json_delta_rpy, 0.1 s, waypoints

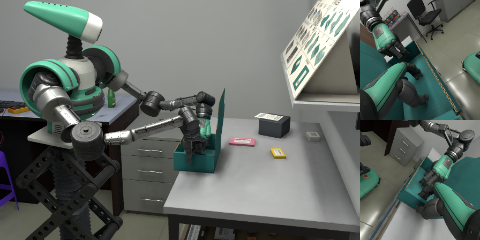R 524 -92 45, 2 0 -100, -5 100 0, 5, tips 15 40 123, 23 60 124, 6 61 123, -10 43 56, -22 42 51. L 512 54 18, -3 -1 -100, -3 100 0, 52, tips 15 -14 124, 24 -81 125, 6 -80 125, -10 -40 66, -21 -39 60. Base. Camera 824 -1422 636, -24 92 -30, 97 25 -1

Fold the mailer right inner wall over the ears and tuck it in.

{"right": {"position": {"x": 0.1, "y": 0.7, "z": -8.6}, "rotation": {"roll": -0.3, "pitch": 0.4, "yaw": 0.1}, "grip": 0.01, "thumb": {"thumb_x": 0.0, "thumb_y": 12.2, "thumb_z": -4.1}, "index": {"index_x": -0.5, "index_y": -3.8, "index_z": -1.3}, "middle": {"middle_x": 0.0, "middle_y": -0.9, "middle_z": 0.2}, "ring": {"ring_x": -0.5, "ring_y": -0.4, "ring_z": 0.5}, "little": {"little_x": 0.9, "little_y": -1.2, "little_z": 1.4}}, "left": {"position": {"x": -0.6, "y": 0.5, "z": -7.1}, "rotation": {"roll": 0.9, "pitch": 0.7, "yaw": -0.1}, "grip": 0.59, "thumb": {"thumb_x": -0.1, "thumb_y": 0.1, "thumb_z": 0.0}, "index": {"index_x": 0.0, "index_y": -0.2, "index_z": 0.0}, "middle": {"middle_x": 0.3, "middle_y": -9.7, "middle_z": 1.9}, "ring": {"ring_x": -0.1, "ring_y": 0.1, "ring_z": -0.9}, "little": {"little_x": 0.3, "little_y": 0.0, "little_z": 0.1}}, "base": {"forward": 0.0, "left": -0.2, "turn_left": -0.1}}
